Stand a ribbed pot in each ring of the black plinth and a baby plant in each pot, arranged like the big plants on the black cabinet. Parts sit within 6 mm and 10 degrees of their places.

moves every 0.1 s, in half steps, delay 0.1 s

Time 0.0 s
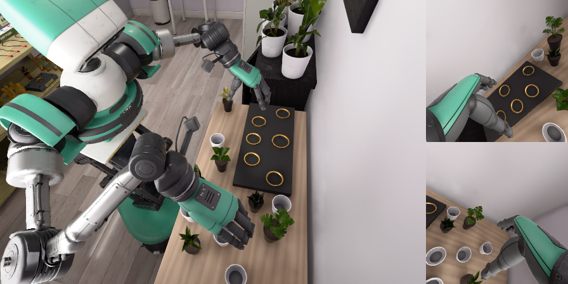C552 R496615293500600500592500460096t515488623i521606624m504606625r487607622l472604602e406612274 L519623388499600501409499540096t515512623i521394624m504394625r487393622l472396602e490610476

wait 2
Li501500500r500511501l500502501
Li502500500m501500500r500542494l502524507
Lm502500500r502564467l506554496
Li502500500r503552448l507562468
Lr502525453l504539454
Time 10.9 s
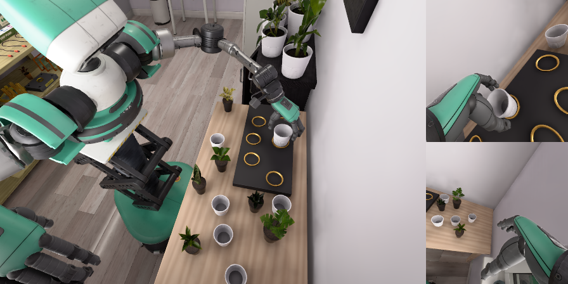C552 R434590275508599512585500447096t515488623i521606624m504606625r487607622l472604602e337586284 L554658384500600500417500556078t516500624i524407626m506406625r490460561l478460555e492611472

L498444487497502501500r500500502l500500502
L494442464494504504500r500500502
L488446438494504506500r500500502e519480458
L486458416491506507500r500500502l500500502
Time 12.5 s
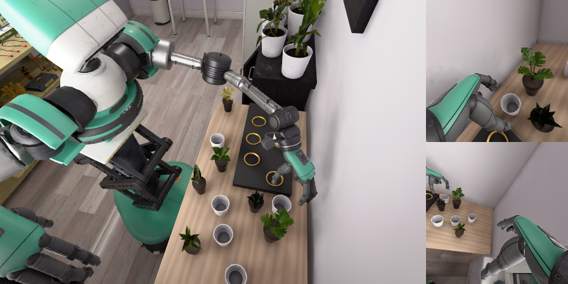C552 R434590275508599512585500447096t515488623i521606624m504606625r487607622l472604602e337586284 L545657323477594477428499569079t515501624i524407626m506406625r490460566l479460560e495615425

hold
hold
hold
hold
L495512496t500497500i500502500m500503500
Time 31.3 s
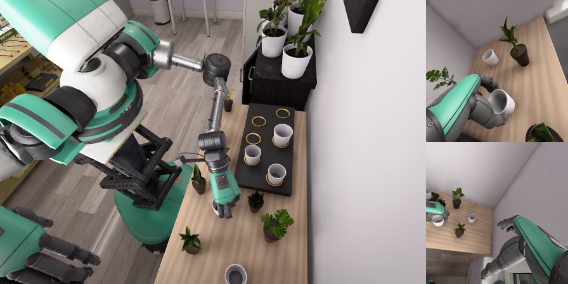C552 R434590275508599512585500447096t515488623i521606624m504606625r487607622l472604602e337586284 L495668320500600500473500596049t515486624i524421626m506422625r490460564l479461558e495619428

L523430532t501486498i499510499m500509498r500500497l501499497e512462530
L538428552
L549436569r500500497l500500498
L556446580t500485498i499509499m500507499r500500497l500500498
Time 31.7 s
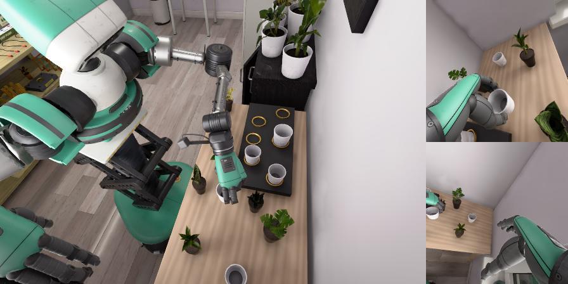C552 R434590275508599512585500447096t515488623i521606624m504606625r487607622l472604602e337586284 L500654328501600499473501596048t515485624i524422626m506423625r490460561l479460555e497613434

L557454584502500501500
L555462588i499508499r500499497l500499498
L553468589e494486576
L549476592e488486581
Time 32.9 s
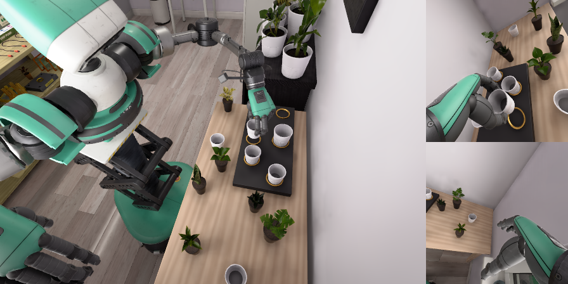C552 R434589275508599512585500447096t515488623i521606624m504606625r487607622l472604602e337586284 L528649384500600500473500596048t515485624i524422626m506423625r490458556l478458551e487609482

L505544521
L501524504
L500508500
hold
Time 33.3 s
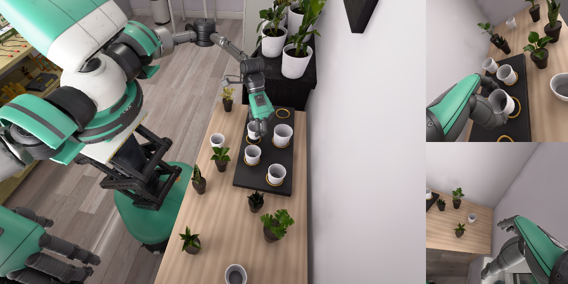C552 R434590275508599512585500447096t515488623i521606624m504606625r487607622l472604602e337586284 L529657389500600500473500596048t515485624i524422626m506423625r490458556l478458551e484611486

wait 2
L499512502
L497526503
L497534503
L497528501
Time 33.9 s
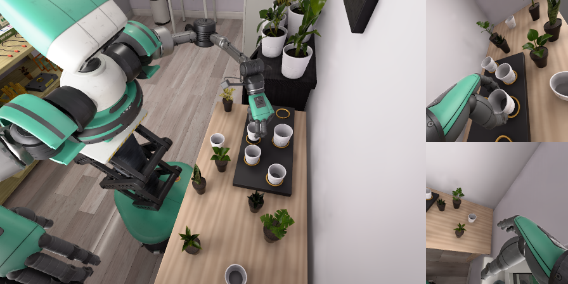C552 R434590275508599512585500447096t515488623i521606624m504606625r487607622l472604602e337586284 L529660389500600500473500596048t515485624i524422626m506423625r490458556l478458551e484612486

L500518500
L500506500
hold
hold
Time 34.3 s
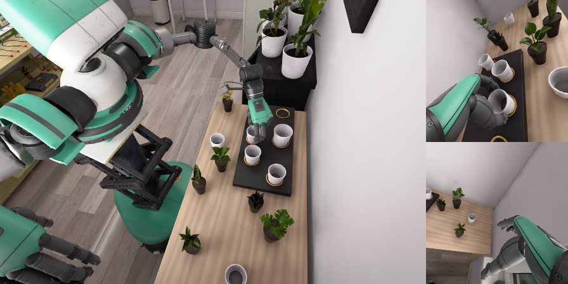C552 R434589275508599512585500447096t515488623i521606624m504606625r487607622l472604602e337586284 L529664389500600500473500596048t515485624i524422626m506423625r490458556l478458551e483613486

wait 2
Lt500492499i500504499m500503499
L500498500t500501500i500501500m500501500e502492501
Li500499500m500499500
Lt500501500i500498500m500498500
Lt500501500i500497500m500497500
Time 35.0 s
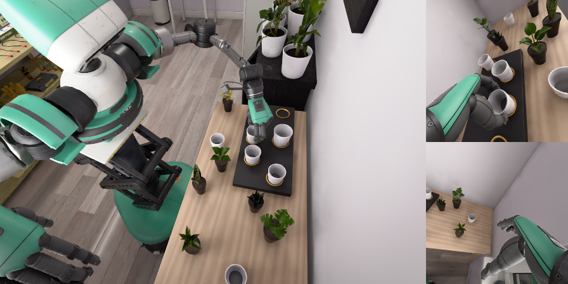C552 R434590275508599512585500447096t515488623i521606624m504606625r487607622l472604602e337587284 L529663389500600500473500596050t515487624i524421626m506423625r490458556l478458551e484612486

L500496500t500502500i500497500m500497500
L500494500t500508500i500492500m500491500r500500503l501502502
L500492500i500492500m500491500r500501504l500501503
L500480500r500502507l501502506
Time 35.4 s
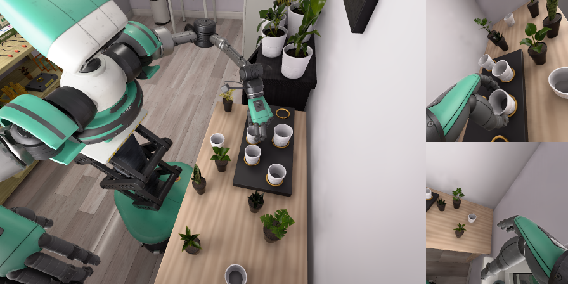C552 R434589275508599512585500447096t515488623i521606624m504606625r487607622l472604602e337587284 L529663389500600500473500596061t515492624i524415626m506416625r490458557l478459552e484612486

L497466501t500502500l500501504
L495454502499496504500r500500504
L487452502497490508500r500500502l500500502
L465452502495484513500r500500502
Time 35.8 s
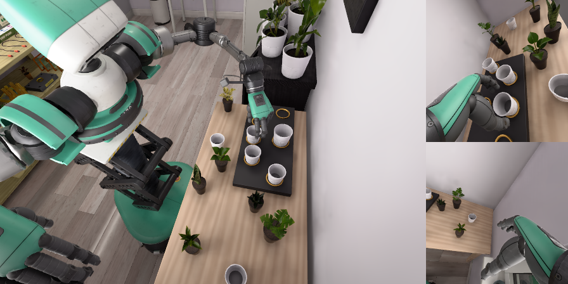C552 R434590275508599512585500447096t515488623i521606624m504606625r487607622l472604602e337587284 L528656389498600499471500596069t515495624i524411626m506411625r490459563l478460557e484610486

L438458505493480519500r500500502
L414476507491478524500r500500502l501500501
L402498507489476526500l501500501
L403524503487474523500
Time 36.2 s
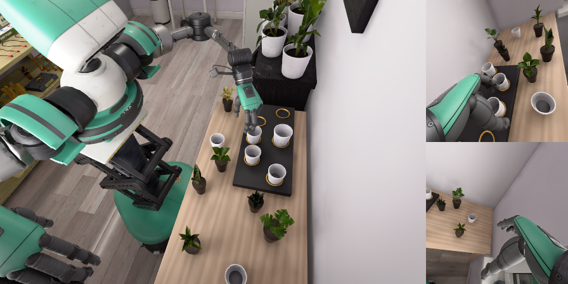C552 R434590275508599512585500447096t515488623i521606624m504606625r487607622l472604602e337587284 L514649390485599493457500590069t515495624i524411626m506411625r490460566l478460558e480608492

L417540500488476521500l500501501
L441544493489480519500
L463536491493486514500
L483522494495492509500
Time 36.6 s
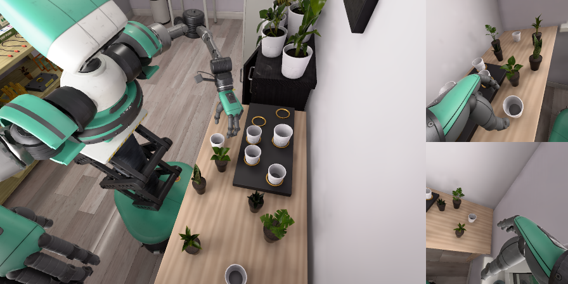C552 R434589275508599512585500447096t515488623i521606624m504606625r487607622l472604602e337587284 L498656389474595481443500582069t515495624i524411626m506411625r490460566l478461560e472607499

hold
L499500502500500500500
hold
L500500500
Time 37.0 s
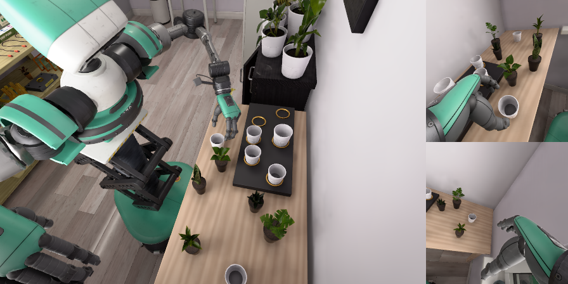C552 R434589275508599512585500447096t515488623i521606624m504606625r487607622l472604602e337587284 L497658388472594480441500581069t515495624i524411626m506411625r490460566l478461560e472608499

L496512494
L488526491
L484538490
L486542491
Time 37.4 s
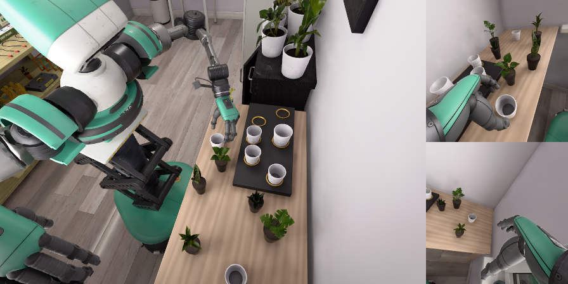C552 R434590275508599512585500447096t515488623i521606624m504606625r487607622l472604602e337587284 L495661387472594480441500581069t515495624i524411626m506411625r490460566l478461560e472609499

L491538495
L495530496
L498518499
hold
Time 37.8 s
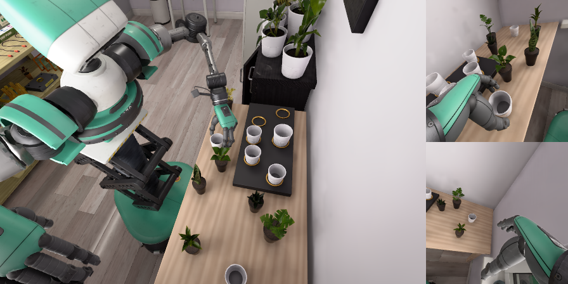C552 R434589275508599512585500447096t515488623i521606624m504606625r487607622l472604602e337587284 L494669386472594480441500581069t515495624i524411626m506411625r490460566l478461560e473611497

hold
hold
L500500500t500494500i500505500m500506500
L500502500t500489500i500510500m500511500e503494499
Lt500488500i500511500m500512500
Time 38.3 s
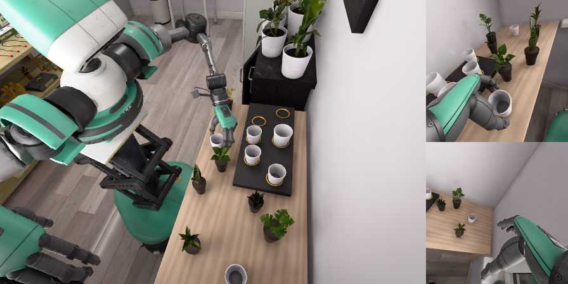C552 R434589275508599512585500447096t515488623i521606624m504606625r487607622l472604602e337587284 L494669386472594480441500581064t515493624i524413626m506414625r490460566l478461560e473612497

Lt500489500i500511500m500512500
Lt500500499i499500500m500501500
L500496500t500495500i499501500m500501499r500500498l501499499
L500482500500498500500t501488498i499503499m500503498r500500497l501499497
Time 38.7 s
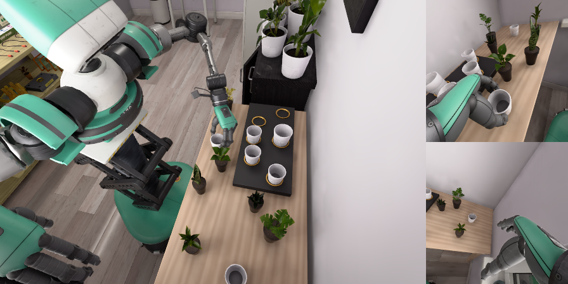C552 R434590275508599512585500447096t515488623i521606624m504606625r487607622l472604602e337587284 L494670386472594480441500581051t515488624i524421626m506422626r490460566l478461560e473611497

L503464503500496500500t501486498i500505499m500505498
L515444516500490500500t501485498i500508499m500508498r500500497l501500497
L532430529500486500500i500509499m500509498r500500497l501500498
L554430545500482500500l500500498
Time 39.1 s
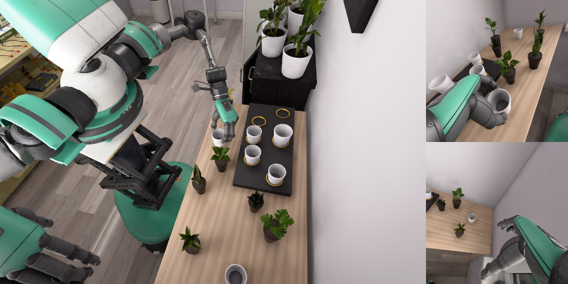C552 R434590275508599512585500447096t515488623i521606624m504606625r487607622l472604602e337587284 L496661388474594479437500578048t515485624i524421625m506422625r490460563l479460556e472609499

L571440558500482500500i499508499r500500497l500500498
L582456562500482500500
L590470563500482500500m500508499r500499497l500499498
L596490558500484500500
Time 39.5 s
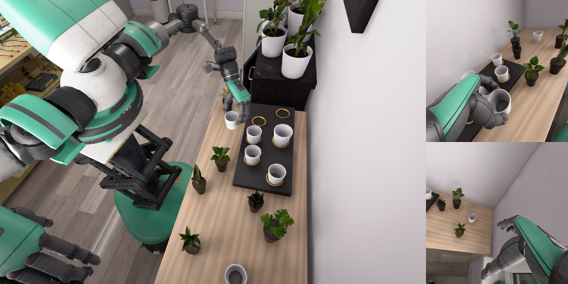C552 R434589275508599512585500447096t515488623i521606624m504606625r487607622l472604602e337587284 L511650399476594475428500569048t515485624i524422625m506422625r490460560l479460554e466603504

L598506553500484500500
L593522542500484500500r500499498l500499498
L585530535500484500500
L563532525500488500500
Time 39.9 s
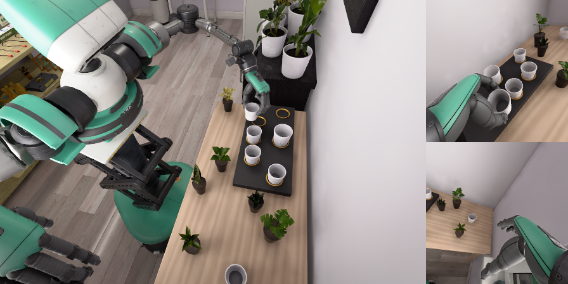C552 R434589275508599512585500447096t515488623i521606624m504606625r487607622l472604602e337587284 L530652409479594472420500561048t515485624i524422625m506423625r490459557l478459552e467604503

L541530517501490498500r500499499
L521518508
hold
hold
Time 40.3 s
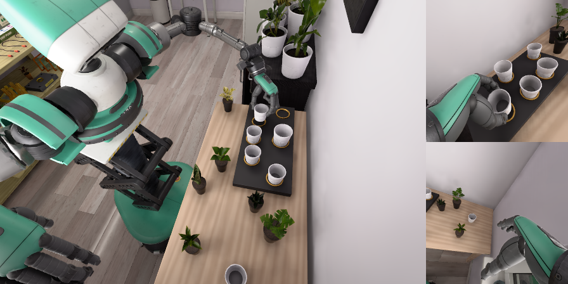C552 R434589275508599512585500447096t515488623i521606624m504606625r487607622l472604602e337587284 L538657412481594472417500556048t515485624i524422625m506423625r490458556l478459551e469606501

hold
hold
L497508503
L496516505
L496524505
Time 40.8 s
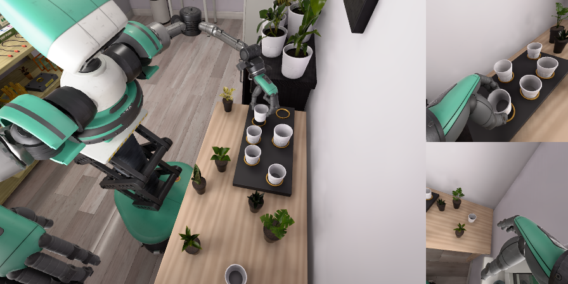C552 R434590275508599512585500447096t515488623i521606624m504606625r487607622l472604602e337587284 L538658413481594472417500556048t515485624i524422625m506423625r490458556l478459551e469606501

L497524501
L500522500
L500518500
hold
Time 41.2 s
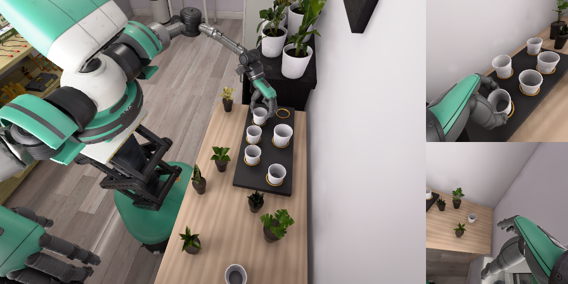C552 R434590275508599512585500447096t515488623i521606624m504606625r487607622l472604602e337587284 L538663413481594472417500556048t515485624i524422625m506423625r490458556l478459551e469607501

L498502499
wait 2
Lt500489499i500505500m500506499
L500498500t500496500i500502500m500502500
Lt500501500i500499500m500499500
Lt500501500i500499500m500499500
L500498500t500501500i500498500m500498500
Lt500502500i500497500m500497500
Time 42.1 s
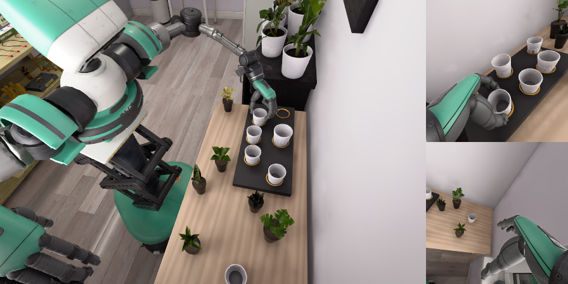C552 R434590275508599512585500447096t515488623i521606624m504606625r487607622l472604602e337587284 L538664413481594472417500556052t515488624i524420625m506421626r490458556l478459551e469607501

L500496500t500505500i500494500m500493500r500501501l500501501
L500492500t500508500i500492500m500491500r500503503l501502503
L500478500t500506500r500502506l501502505
L500462500
L499442491497498503500r500500503
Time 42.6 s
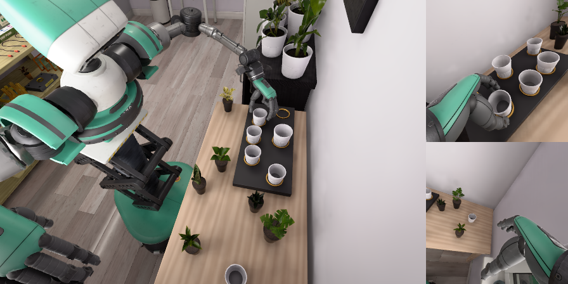C552 R434590275508599512585500447096t515488623i521606624m504606625r487607622l472604602e337587284 L538662413481594472417500556067t515494624i524412626m506412626r490460559l479461554e469606502

L495428479494494504500r500500502l500500502
L489422454491492507500r500500502e514490490
L484426433489490507500r500500502l500500502
L480434414489490507500r500500502
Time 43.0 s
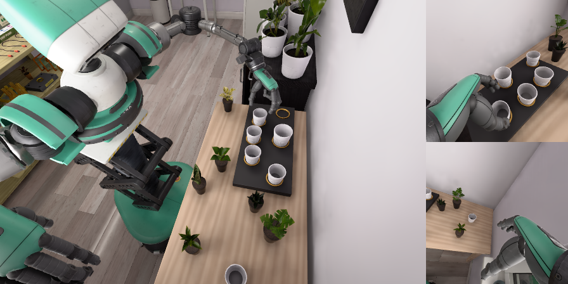C552 R434589275508599512585500447096t515488623i521606624m504606625r487607622l472604602e337586284 L537648408480592467415500553069t515495624i524411625m506411626r490460563l479461557e470605501

L477446406489492507500r500500502l500500502
R500500500 L476452402490492505500
L475458399490490505500
L472464396492490505500e548502443
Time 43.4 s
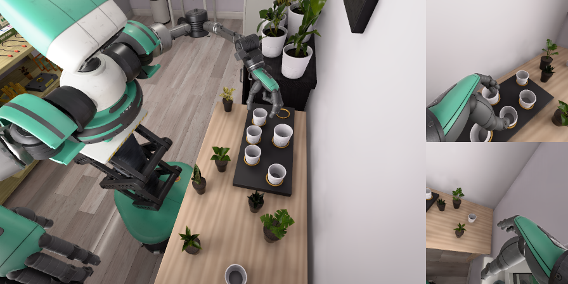C552 R434590275508599512585500447096t515488623i521606624m504606625r487607622l472604602e337586284 L532636389478589459412500547069t515495624i524411625m506411626r490460565l478461559e478606493

L468470395492492504500e549500437
L468476395492492504500e546500432
L466484394492492504500
L464486393493492502500
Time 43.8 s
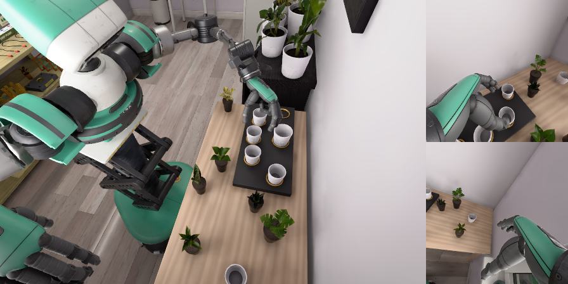C552 R434590275508599512585500447096t515488623i521606624m504606625r487607622l472604602e337586284 L526630367478586453409500542069t515495624i524411625m506411626r490460566l478461559e488606480

L462494395493494502500
L459500396493494502500
L459504396495494502500e525502409
L457510395495492502500e519502407
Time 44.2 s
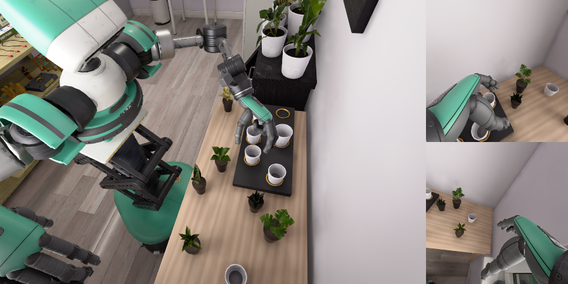C552 R434590275508599512585500447096t515488623i521606624m504606625r487607622l472604602e337586284 L519628345479583448407500537069t515495624i524411625m506411626r490460566l478461559e496608463

L457514397496492501500e511506404
L456522399496494501500e505512404
L458526400496494501500e497512403
L460532400496494501500e491516403
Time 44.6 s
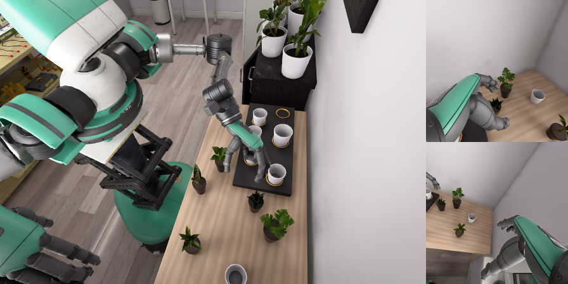C552 R434590275508599512585500447096t515488623i521606624m504606625r487607622l472604602e337586284 L510631324481581445406500533069t515495624i524411625m506411626r490460566l478461559e498609443

L462534399496494501500e484516405
L466544400496494501500e477520406
L472548401495494502500e468522407
L484554405496496501500e462522412
